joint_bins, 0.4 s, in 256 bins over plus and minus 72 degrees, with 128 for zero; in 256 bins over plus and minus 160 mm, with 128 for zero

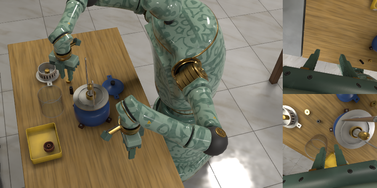R joints 125 6 -100 72 -104 107 -23, 573 -1 208, -1 0 -100, -80 60 1, 25. L joints 155 82 -113 110 161 -143 87, 427 442 270, 0 -1 -100, 2 -100 1, 55. Torso joints 171. Base. Camera 636 1118 1361, -22 -62 -75, -96 28 5

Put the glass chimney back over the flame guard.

126 129 125 123 130 125 94 58 128 128 128 128 128 128 128 128 128 128 128 128
